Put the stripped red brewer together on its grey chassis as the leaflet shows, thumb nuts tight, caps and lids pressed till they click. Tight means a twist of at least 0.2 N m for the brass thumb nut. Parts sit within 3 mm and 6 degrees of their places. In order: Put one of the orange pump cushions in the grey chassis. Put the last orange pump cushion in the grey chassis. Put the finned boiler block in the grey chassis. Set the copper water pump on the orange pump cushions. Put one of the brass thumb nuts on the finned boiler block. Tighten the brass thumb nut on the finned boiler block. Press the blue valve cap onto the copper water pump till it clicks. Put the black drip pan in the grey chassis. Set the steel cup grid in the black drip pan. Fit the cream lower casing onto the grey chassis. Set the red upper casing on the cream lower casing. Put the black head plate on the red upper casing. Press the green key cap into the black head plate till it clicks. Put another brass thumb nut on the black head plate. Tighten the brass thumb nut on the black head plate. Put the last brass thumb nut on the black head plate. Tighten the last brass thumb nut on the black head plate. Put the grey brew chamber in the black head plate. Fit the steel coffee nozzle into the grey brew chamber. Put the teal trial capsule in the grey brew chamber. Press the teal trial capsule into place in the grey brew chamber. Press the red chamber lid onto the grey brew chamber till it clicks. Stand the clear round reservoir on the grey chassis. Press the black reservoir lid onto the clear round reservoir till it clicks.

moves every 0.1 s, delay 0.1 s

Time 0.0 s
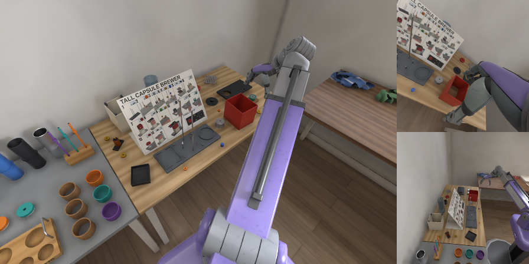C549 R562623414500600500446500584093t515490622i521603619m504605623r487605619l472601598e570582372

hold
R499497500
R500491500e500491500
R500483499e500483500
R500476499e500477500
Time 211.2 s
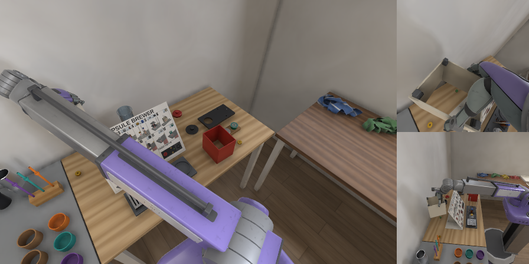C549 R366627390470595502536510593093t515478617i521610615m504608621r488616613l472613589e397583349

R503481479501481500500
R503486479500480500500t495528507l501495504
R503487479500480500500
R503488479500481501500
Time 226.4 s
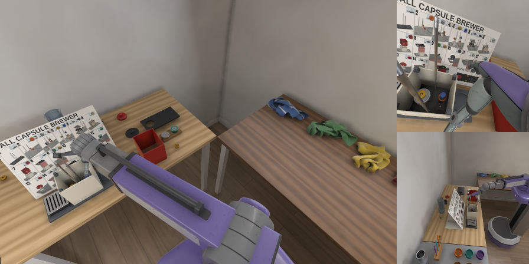C549 R384682366475595483471509595093t515468609i521625605m504626608r488627605l469621581e429631335

R530499518500518500500
R530500518500519499500
R530500517500519499500
R530500516500519500500
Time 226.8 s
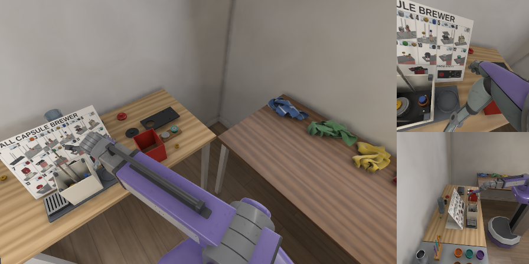C549 R394682372472595489494509599093t515469609i521625605m504626608r488627605l470620582e434631336

R531500517500519500500
R530500517500519500500
R530500518500519500500
R530500518500519499500
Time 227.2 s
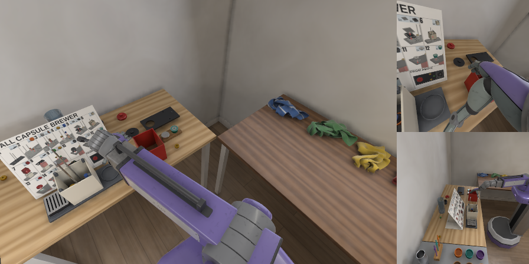C549 R408682381469595498525510596093t515469609i521625605m504626608r488627605l470620582e440631338

R530500517500519499500
R530500517500519500500
R530501517500519500500
R529501517500518499500
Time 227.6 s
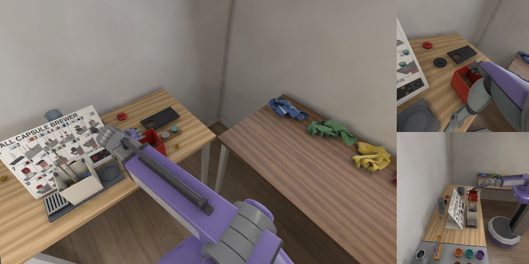C549 R420682388470595507551510586093t515469609i521625605m504626608r488627605l470620582e444631343

R529500517500519500500
R529500517500519500500
R530502517500519500500
R527507516500517499500
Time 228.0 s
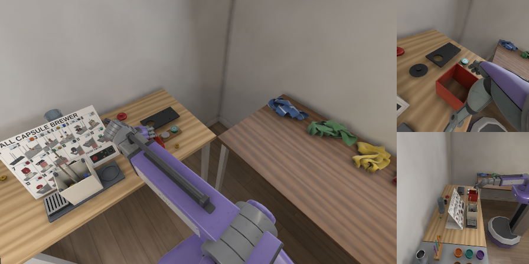C549 R433683395472595515572511569093t515469609i521625605m504626608r488627605l470620582e447631349

R524512515500515499500
R516517510500510500500
R509519504500505500500
R503512501
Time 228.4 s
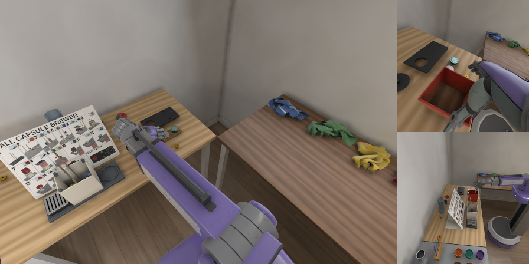C549 R440689400475595519582511556093t515469609i521625605m504626608r488627605l470620582e449637353

hold
hold
hold
R501510500500501500500t500503502i500494504m500497503r500496503l501497504
R501519500t500504505i500493505m500496504r500494505l501496505
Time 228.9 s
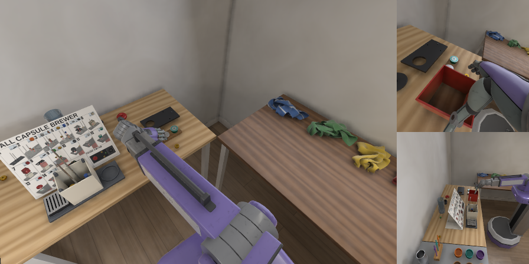C549 R440690400475595519582510556093t515469609i521625605m504626608r488627605l470620582e449638354

R500519500t500504505i500494505m500496504l501495505
R500515500t500504504i500495504m500495504r500495504l501495505
R501510500t500505502i500495504m500494504r500494504l501496504
R501506500i500494504m500494504r500499500l500501499
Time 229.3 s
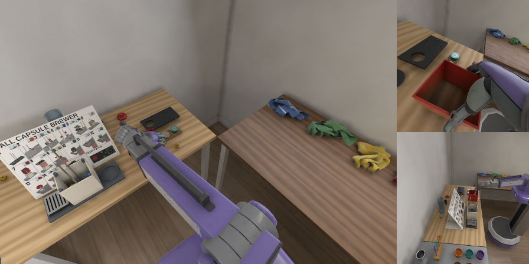C549 R440698400476595519582510556093t515473614i521617611m504621613r488621610l471615588e448644354

Rt499500500i500497501m500495503
Rt499498498i500499500m500495503
Rm500495503r499501499
Rm500496503r500502499
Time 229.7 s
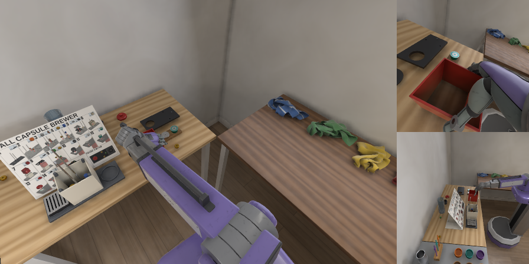C549 R440699400476595519583509556093t514474614i521614613m504613618r488619610l471617586e448645354

Rm500496503r500502499
Rt503505503i500497501m500499500
Rt503508504i500496501
Rt501508504i500496502m500498500r500499500
Rt499506503
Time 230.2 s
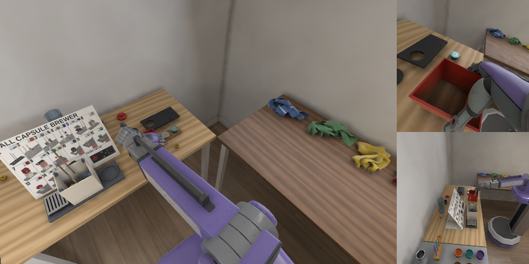C549 R440700400476595519583510556093t514477616i521613613m504610620r487622609l471617586e448645354

Rt499505502m500497501r499500500
Ri500496502r500502499
Rt499507503i500495503m500496501l500498502
hold
Rt499509503i500493503m500495501r500499500
Rt499510504i500492503l500499501
Rt498511504
Rt498512505i500492503r500501500
Rt498513505m501494501
Rt498514505i499491503
Rt499516505r500499501
hold
Rt498517506i500491504m500493502r500498501
Rt498518506i500490504m500492502r500497501
hold
Rt499520507i499488504m500491502r500499500l501498502
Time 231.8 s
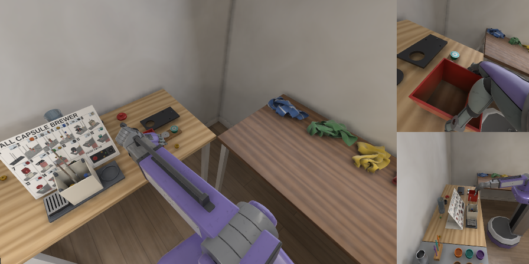C549 R440699400476595519583509555093t513478616i522612614m504609620r488619610l471616587e448645354

Rt499521507i499487504r500501500
R501499499t499522507m500490502
R500492499t499524507l501497503
R498482499500498500500t500525507i499488504r500498501
R492472495500494500500t500526507i500487504m500490502
R485466489500489500500t500527508m500489502r500498501l501496503
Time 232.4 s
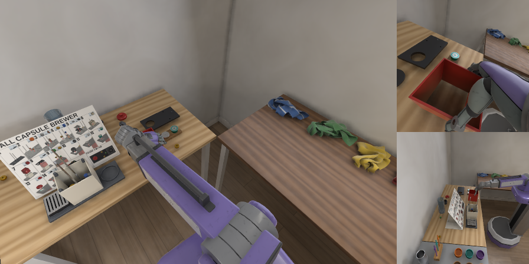C549 R439695399476595518581510557093t513478616i521611614m504609621r488619610l471615587e447640353

R478461485500485501500t499528508i500486505
R474458484500482501500t500529508i499485505m500488502l501497503
R473457483500481501500t500531507i499484505l500500501
R473457483501481501500
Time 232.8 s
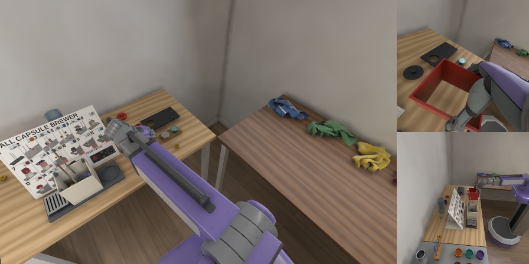C549 R430681394473595513569510572093t512479617i521611614m504609621r488617611l471615588e446630348

R473457483500481501500r500499501l501496503
R474457484500482500500
R473457484500482500500
R473457483500481501500i500483505m501487502r500498501l500499501
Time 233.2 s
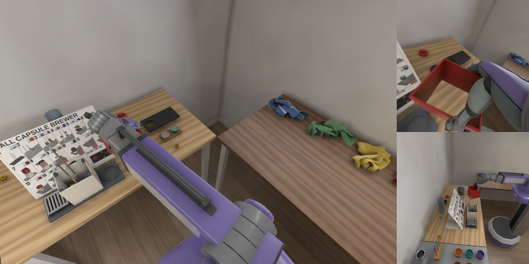C549 R417660386471595505544509589093t513480616i521611614m504609621r488617612l471614588e441611341

R473457483500481501500
R474457483500482501500
R472456483500481501500
R473457483500481501500
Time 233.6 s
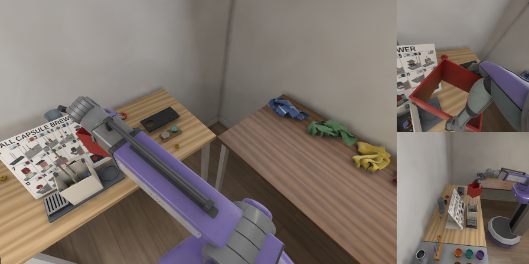C549 R404642378470595496518509598093t513480617i522611614m504609621r488617612l471615587e437597337

R473457484500481501500
R473458484499482501500t499528507
R473461484499482501500
R473466484500482501500
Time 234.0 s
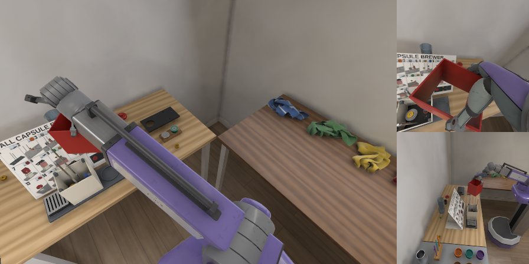C549 R392625371473595488490510599093t512480617i522611614m504609621r488617612l471615587e431582336

R472474483500481501500
R472482483499481501500
R473491484499482501500
R473496484500482501500
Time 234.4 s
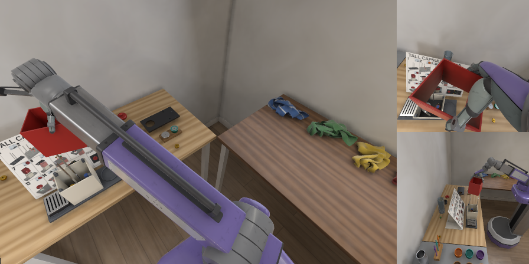C549 R380615363477595481463510592093t512480617i522611614m504609621r488617612l471615587e424575336

R475500484500483501500t501528507i499484505r500497501
R478503486500485501500
R485510491499489501500
R492514495499494501500t500527507r500500501
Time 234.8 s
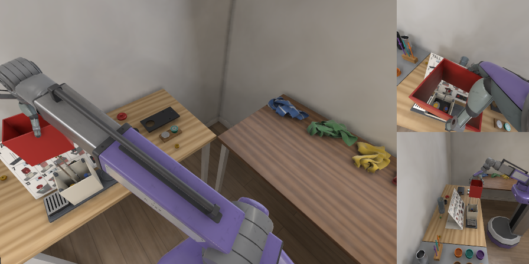C549 R369616357482595476442510581093t513480617i521611614m504609621r488615612l471615587e417576337

R498509498
R501502499
R501499499500500500500r500495502
hold
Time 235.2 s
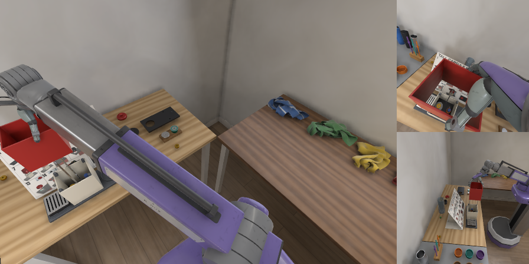C549 R367620356483595475439510579093t513480617i521611614m504609621r488617612l471615587e417579337

R502499500
R503500500t499527507m501486502r500498501
R503502499
R503508499500499501500
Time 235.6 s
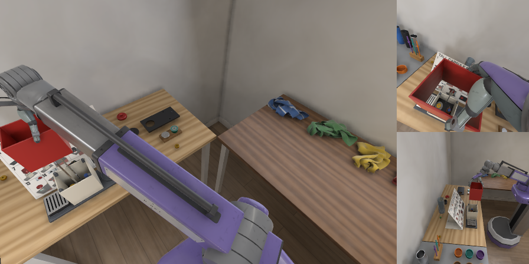C549 R367620356483595475439510579093t513480617i521611614m504609621r488615613l471615588e417579337

R502514500
R502521500
R502526500
R502533500t498526507
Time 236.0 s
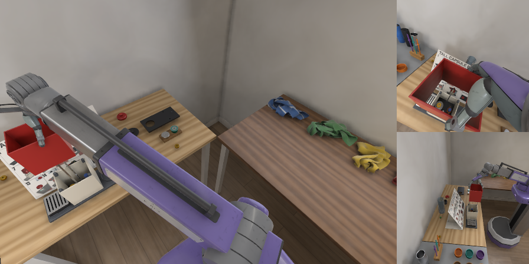C549 R368629356482595475438509578093t513480617i521611614m504609621r488615613l471615588e418588336

R502538500
R502539500
R501538500
R501533500
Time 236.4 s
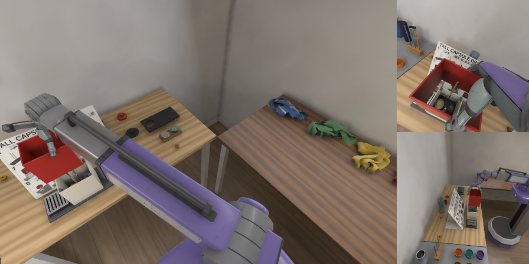C549 R368645356482595475438510578093t512479617i521611614m504609621r488615613l471615588e418602336

R502527499
R502521499
R502515500
R502507500
